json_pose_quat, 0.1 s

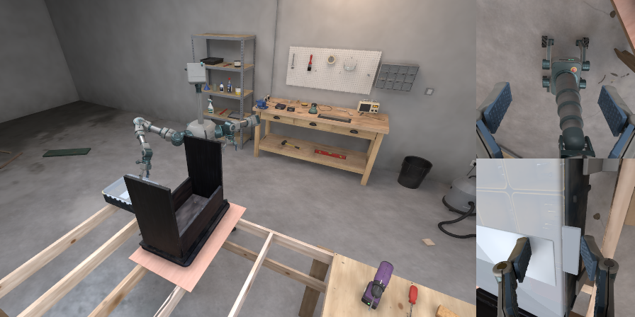R 203 -566 927, 28 -32 -91, -59 69 -42, 59. L 442 98 1153, 0 0 -100, 0 -100 0, 96. Base. Camera 1926 -496 2076, -78 35 -52, 41 91 0
{"right": {"position": [0.203, -0.566, 0.927], "rotation": [0.076, -0.339, 0.916, -0.202], "gripper": 0.059}, "left": {"position": [0.442, 0.098, 1.153], "rotation": [0.000, -1.000, 0.000, 0.001], "gripper": 0.096}, "base": [0.000, 0.000, 0.000]}

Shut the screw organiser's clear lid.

{"right": {"position": [0.199, -0.561, 0.947], "rotation": [0.075, -0.339, 0.917, -0.197], "gripper": 0.058}, "left": {"position": [0.442, 0.097, 1.153]}}
